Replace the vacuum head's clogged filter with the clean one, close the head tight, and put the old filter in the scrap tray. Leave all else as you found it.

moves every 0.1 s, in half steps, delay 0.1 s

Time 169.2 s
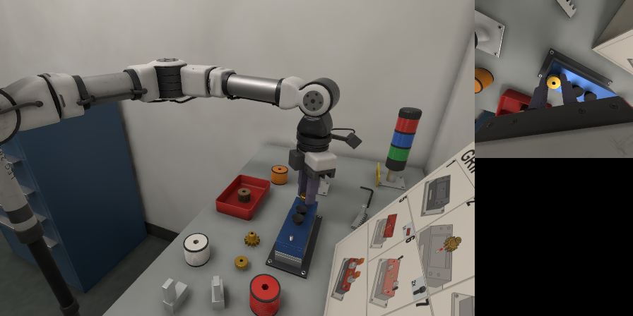C526 R537585370500600500505500400024e457525411

R502504500498614500500
R500504500498614500500
R500504498498616500500
R500504498500616500500
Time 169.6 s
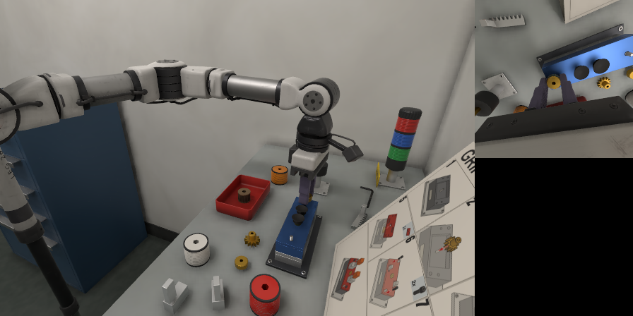C526 R537585370500600500429500430024e457524412

R500504498500614502500
R500504500498614502500
R500504500498614502500e502508500
R500504498500614500500
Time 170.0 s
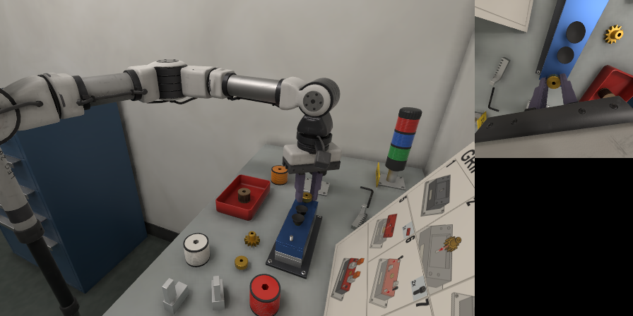C526 R537585370500600499400500506024e457525412

R500504498500614500500
R500504498500614502500
R500504498500614502500
R500504500500614502500
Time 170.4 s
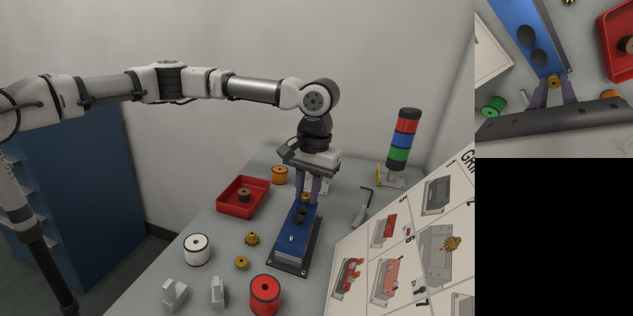C526 R537585370500600500430500571024e457525411

R500504500498616500500
R500504500498608500500
R500504500500568500500
hold
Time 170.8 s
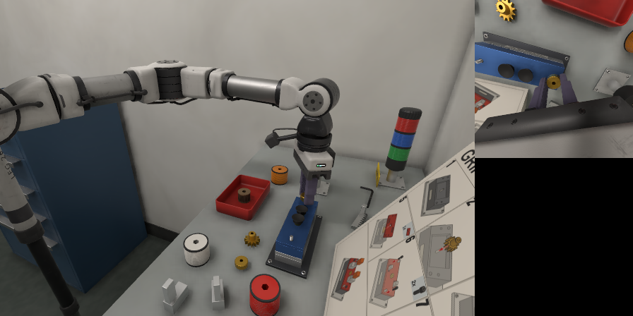C526 R537585370500600500504500600024e457525412

hold
hold
R500504500500502502514
R500504500500502502509
R500504500500500500500
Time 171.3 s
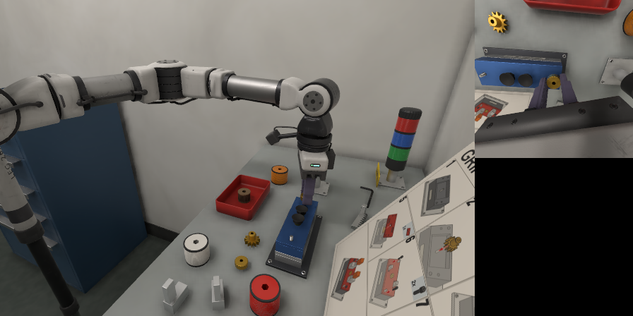C526 R537585370500600500515500599025e457525411

hold
R500500500500474500500e500506502
R500500500500430500500
R500500500500400500500
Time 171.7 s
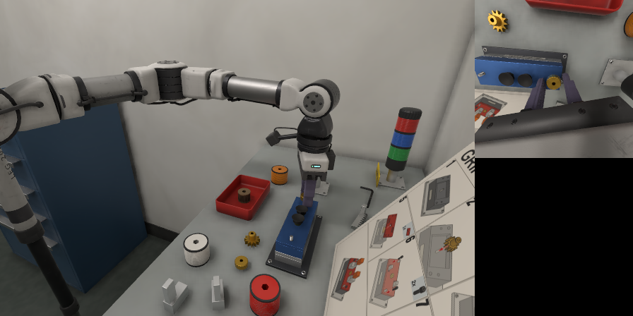C526 R537585370500600499501501600033e457526412

R500498500502390500500
R500500500502386500500
R500500500500386500500
R500500500500388500500
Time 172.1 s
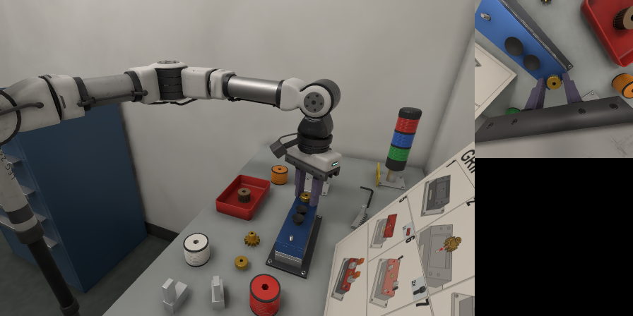C526 R537585370500600500428500569033e457525411

R500500500500388500500e500504502
R500500500500386500500
R500500500500386500500
R500500500502388500500
